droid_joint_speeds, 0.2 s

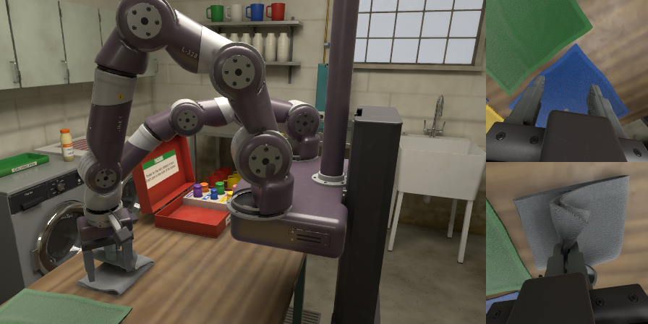R joints -32 76 9 49 0 46 31, 518 95 76, 0 1 -100, 1 -100 -1, 9. L joints 26 18 33 115 31 14 -97, 349 301 197, 10 -9 -99, -66 -75 1, 62. Torso joints 902. Base. Camera -116 814 623, 31 -91 -29, -94 -33 1

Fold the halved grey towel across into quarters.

[-0.04, 0.16, -0.06, -0.15, -0.03, 0.05, 0.07, 0.95, 0.00, 0.00, 0.00, 0.00, 0.00, 0.00, 0.00, 0.34, 0.000, 0.000, 0.000, 0.00]
